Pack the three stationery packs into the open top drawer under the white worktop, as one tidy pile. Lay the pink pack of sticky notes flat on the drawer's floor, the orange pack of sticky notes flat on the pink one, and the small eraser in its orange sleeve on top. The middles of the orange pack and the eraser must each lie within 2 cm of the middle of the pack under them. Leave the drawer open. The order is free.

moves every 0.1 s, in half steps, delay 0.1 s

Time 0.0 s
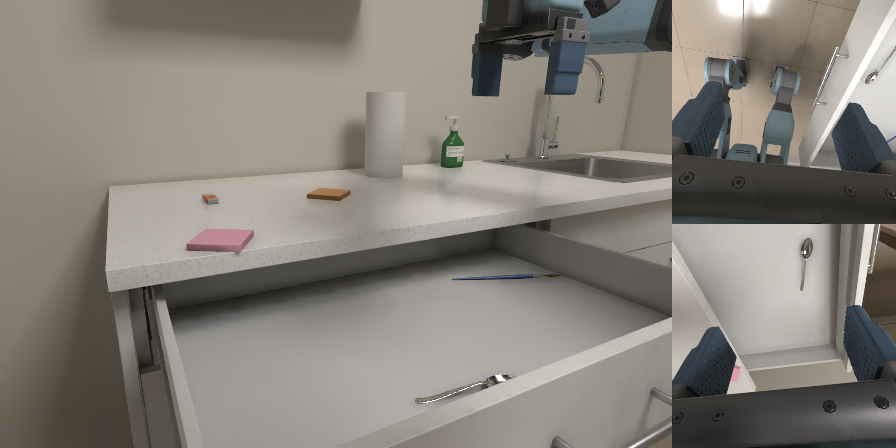C516 R550499378500600500545500411094e585468471 L556501285500600500455500589094e618458207

hold
R500504500 L500504500
R500514500e500514500 L500514500e500514500
R500528500e500530500 L500528500e500530500
R498540500e500540500 L500540500e500540500
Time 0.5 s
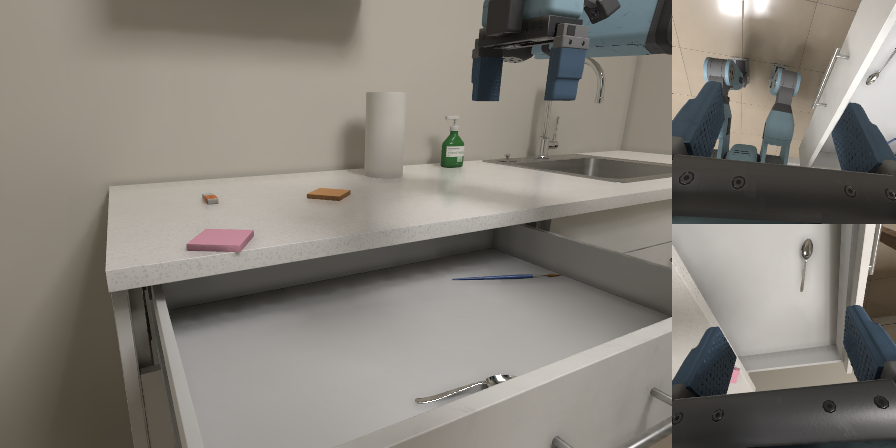C516 R550501378500600500545500411094e585469471 L556503285500600500455500589094e618460207

R498550500e502544500 L498550500e500546500
R500552500e502546500 L500552500e500548500
R500548500e502544500 L500548500e500546500
R500544500e500544500 L500544500e500544500
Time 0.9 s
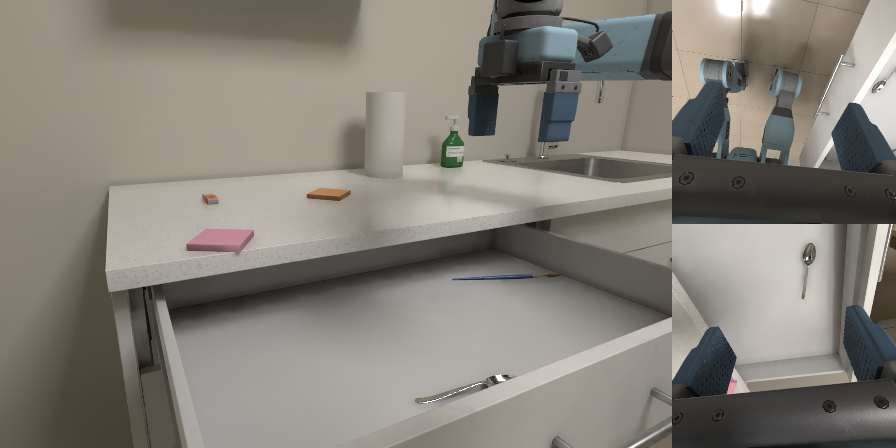C516 R550512378500600500545500411094e585478471 L556514285500600500455500589094e618470207

R500540500e500544500 L500542500e500542500
R500542500e500542500 L500542500e500542500
R500542500e500542500 L500540500e500542500
R500540500e500544500 L500540500e500542500
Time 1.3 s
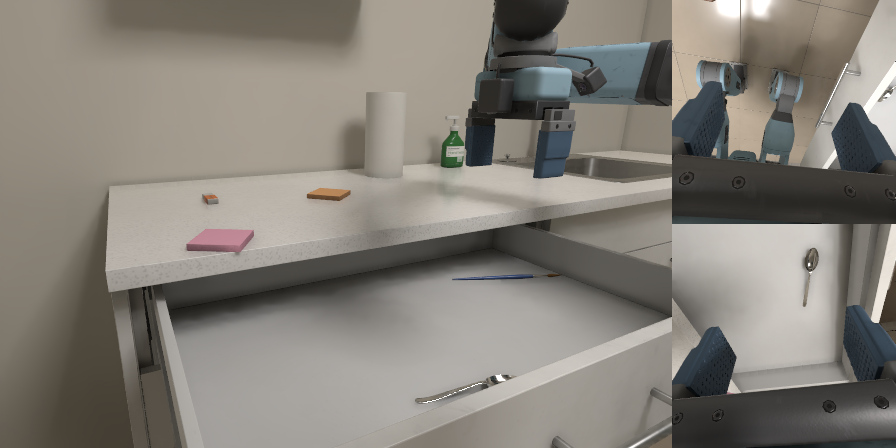C516 R550522378500600500545500411094e585488471 L556524285500600500455500589094e618480207

R500542500e500544500 L500542500e500542500
R500538500e500542500 L500538500e500540500
R500526500e498536500 L500526500e500532502
R500512500e500518500 L500512500
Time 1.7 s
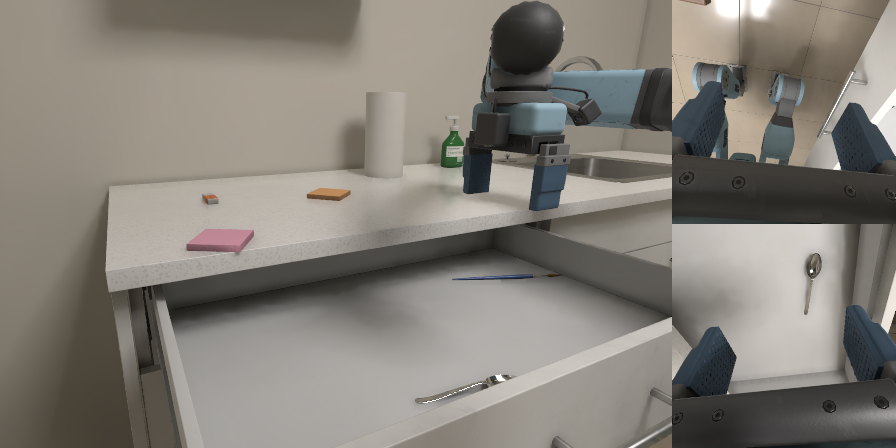C516 R550531378500600500545500411094e585498471 L556533285500600500455500589094e618489207

Re500504500
hold
hold
R482502504
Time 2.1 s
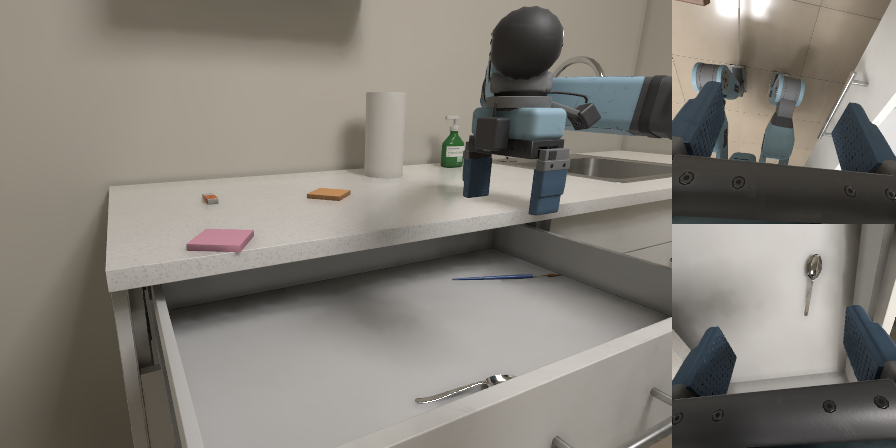C516 R550531378500600500545500411094e584500471 L556533285500600500455500589094e618491207

R457502510500504500500 L500500500
R433504514500510500500
R412506518500514500500
R402506522500516500500
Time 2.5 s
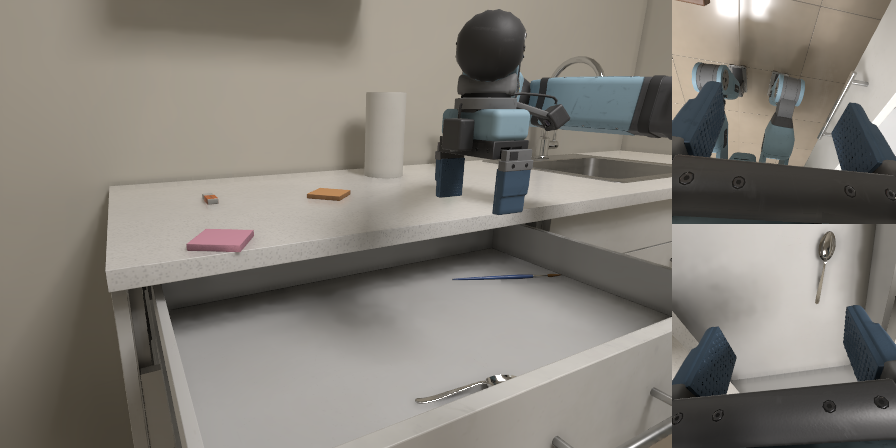C516 R539532381500600500540500408094e583500470 L556533285500600500455500589094e618491207

R398506523500518500500
R398508523500520502500
R396510523500520502500
R396510523500520502500
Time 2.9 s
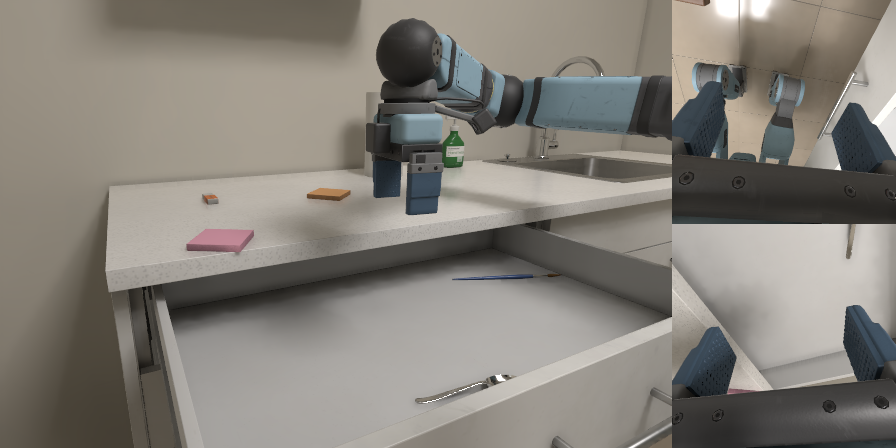C516 R516533386501600500526500404094e578500466 L556533285500600500455500589094e618491207

R396512521500520502500e467492467
R396514521502520502500
R398514523502520502500
R398518523500520500500
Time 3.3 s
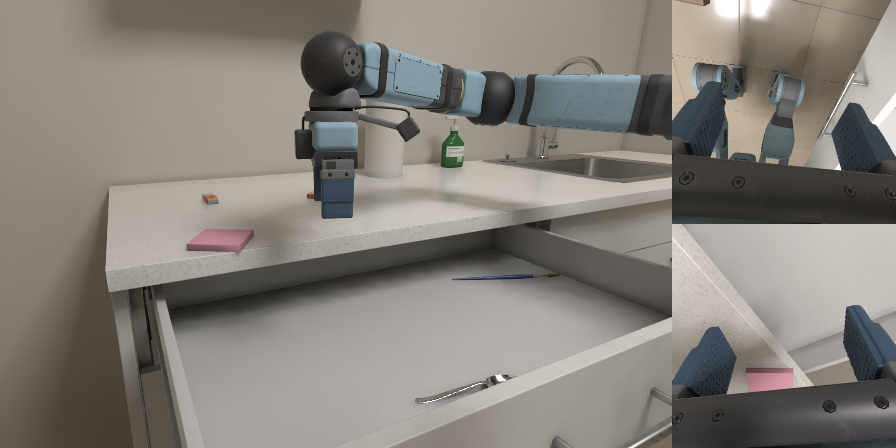C516 R493536391500600500511500401094e569499458 L556533285500600500455500589094e618491207

R398520523500520500500
R398522521500520502500
R404522520500518502500
R422518515502510502500e465500443
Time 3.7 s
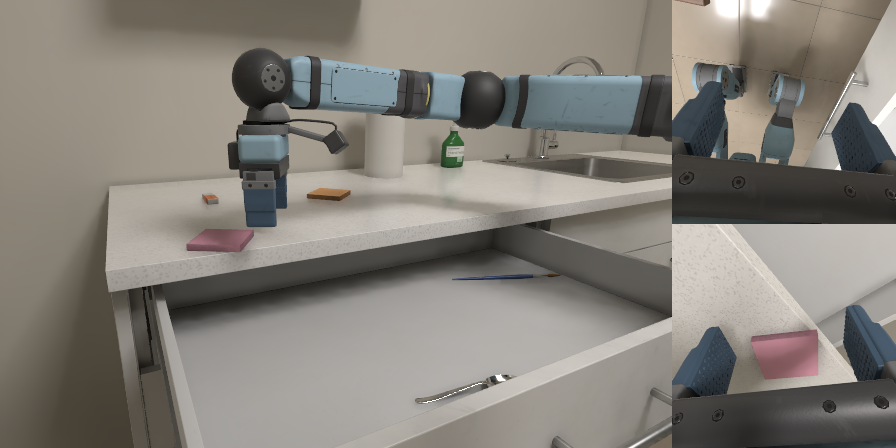C516 R471541397501600500496500400094e560500446 L556533285500600500455500589094e618491207

R443516511502504502500e474496454
R469508505
hold
R500500500500500502500
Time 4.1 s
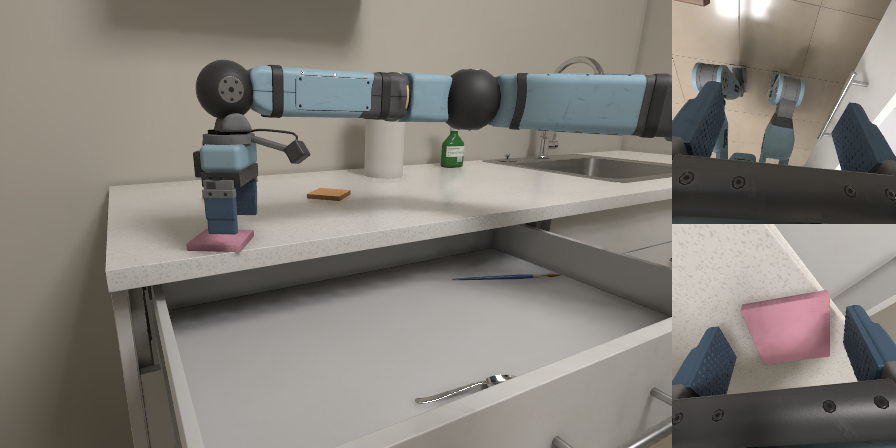C516 R460543399501600500493500400094e553500436 L556533285500600500455500589094e618491207

hold
R498502498
R486510497
R474520498
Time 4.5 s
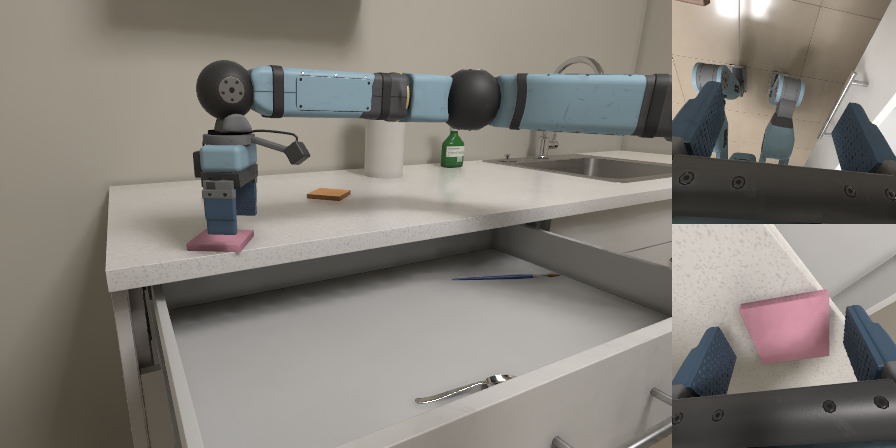C516 R460544399500600500493500400094e553500436 L556533285500600500455500589094e618491207

R476528498
R484528499
R492520499
R498510500
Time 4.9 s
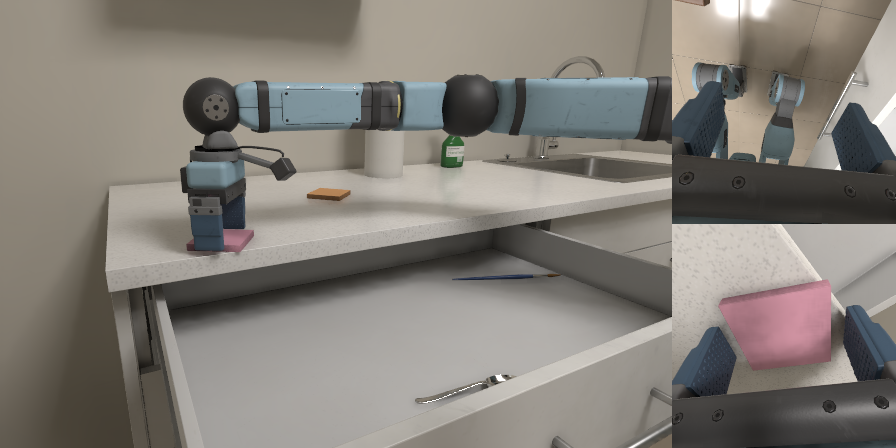C516 R455550398500600500493500400094e551502430 L556533285500600500455500589094e618491207

R500504500
hold
R500500500500498500477
hold
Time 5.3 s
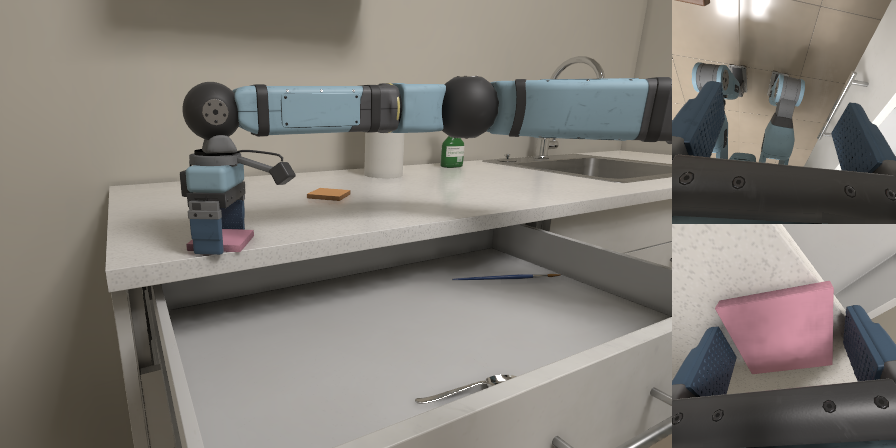C516 R455550398500600500493500400094e550502430 L556533285500600500455500589094e618491207

R500500500500500500500
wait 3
R500500500500500500494
hold
hold
R502482498
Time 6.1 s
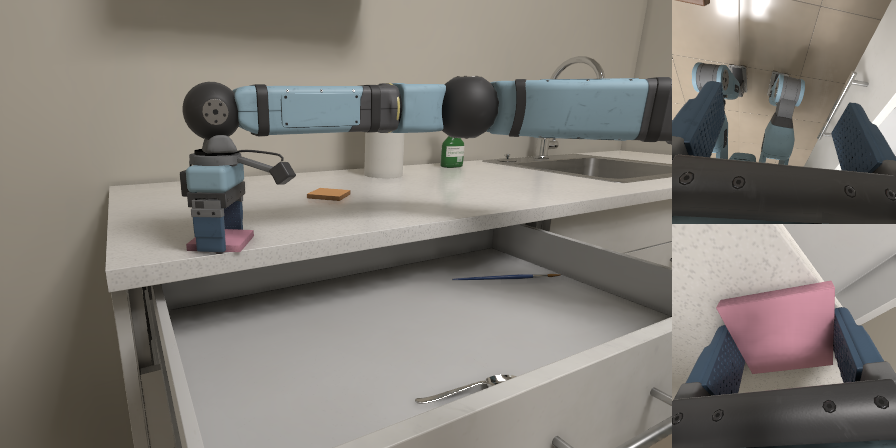C516 R455550398500600500493500400075e550502430 L556533285500600500455500589094e618491207

R507460493
R524446476500494500500
R544444456500488500500
R560460439500482500500e516484529
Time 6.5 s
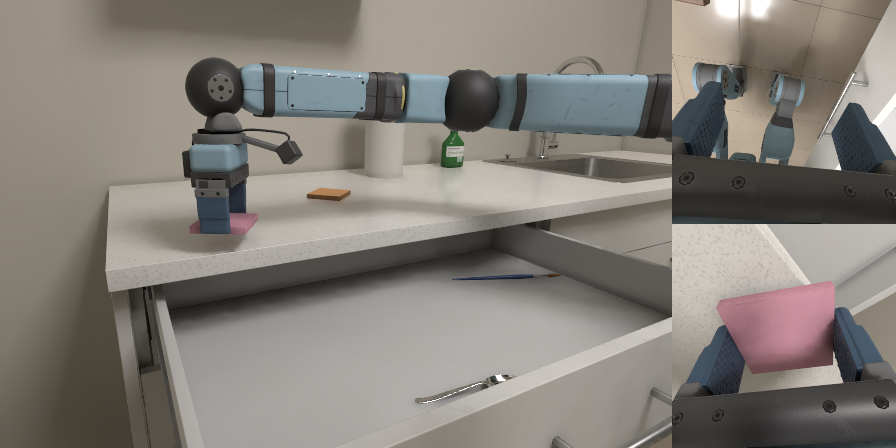C516 R459542394500600500496500400075e551500432 L556533285500600500455500589094e618491207

R569480428500476498500e512488523
R571504426500474498500e510498519
R569522428500476500500e511506517
R560548437498476498500e503516508
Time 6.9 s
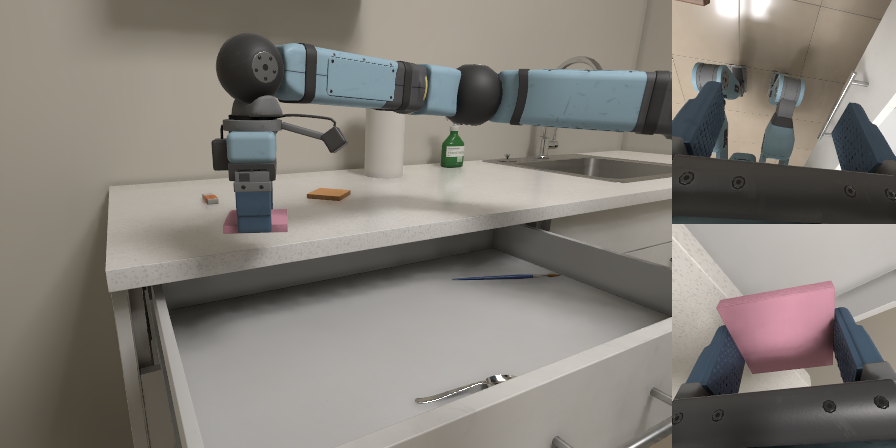C516 R474539379499600501514501401075e554498437 L556533285500600500455500589094e618491207

R551572448498474498500e503524506
R535592463500474500500e500528502
R522600476500474500500e496530496
R513600485498478498500
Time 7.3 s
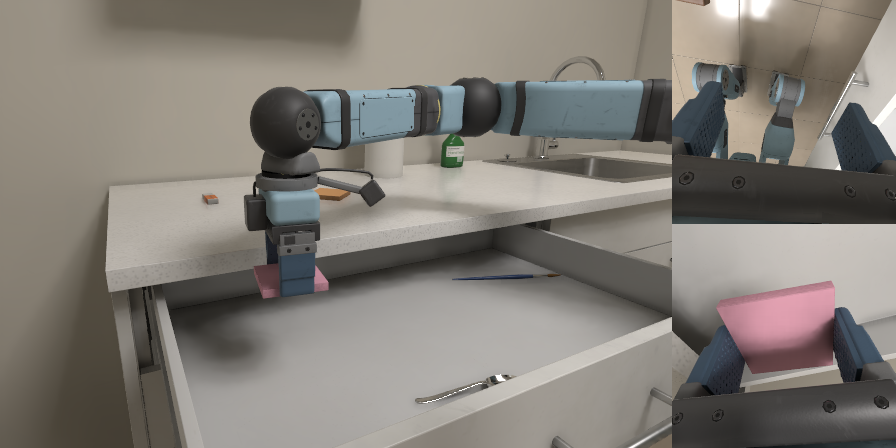C516 R483556369500600501533501406075e555503439 L556533285500600500455500589094e618491207

R509598493500482500500
R502580496500488500500
R500558500
R500530502
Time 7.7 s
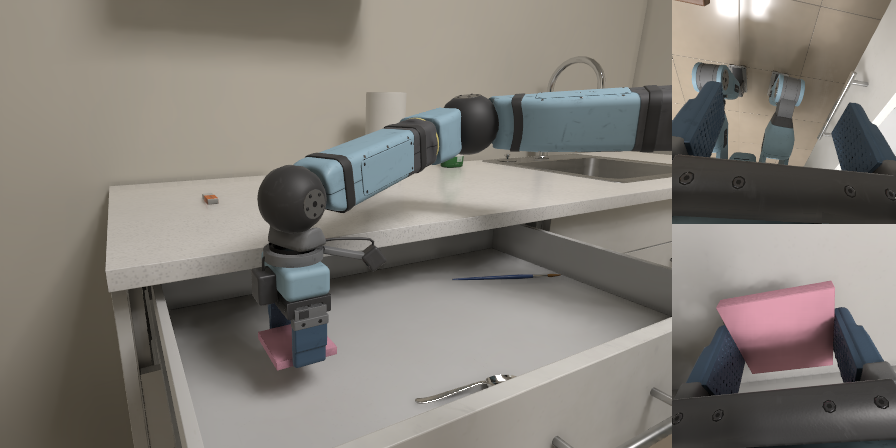C516 R485575367501600500544500410075e554509437 L556533285500600500455500589094e618491207

hold
hold
hold
hold
R500516500
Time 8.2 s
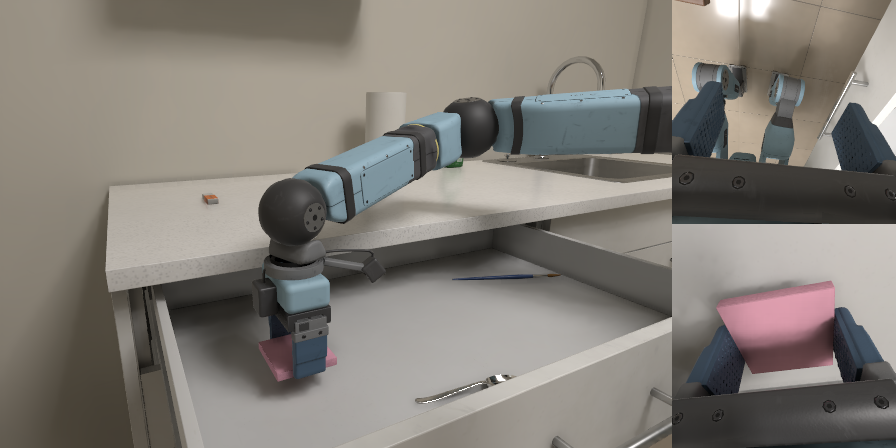C516 R485577367500600500544500410075e554511436 L556533285500600500455500589094e618491207

R502534498
R502538498
R500532500
R500520500e498498496
